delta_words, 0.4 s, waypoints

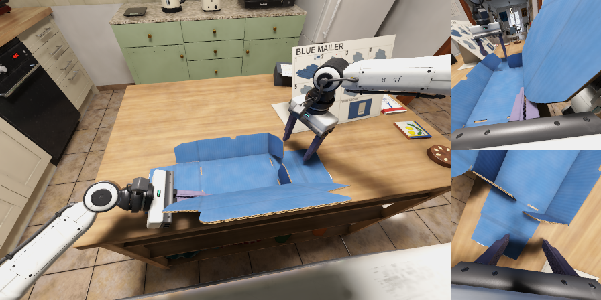R 244 470 388, 0 100 0, -47 0 88, 90. L -28 467 195, 89 43 14, 15 2 -99, 2. Base. Head -9 52. Camera 1360, 0 78 62, 100 0 0

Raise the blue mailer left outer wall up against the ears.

R down 24 away 8 tipaway 0 L right 1 down 3 tipnear 1 close 2 B500500500 E500500
